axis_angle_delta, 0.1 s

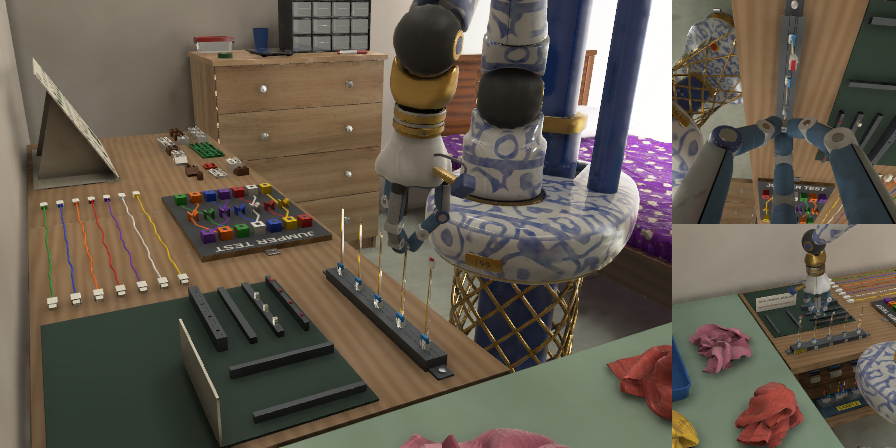R 422 -8 137, -10 -10 -99, 54 -84 4, 0, tips 0 -9 147, 6 6 146, -5 3 146. Camera 1073 298 430, -79 -50 -36, -54 84 1

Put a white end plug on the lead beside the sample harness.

position: 0.0 -0.1 -0.1; rotation: -0.34 0.94 0.00 0.5; gripper: 0.0; thumb: 0.0 0.5 -0.2; index: -0.3 -0.6 -0.3; middle: 0.2 0.0 -0.2
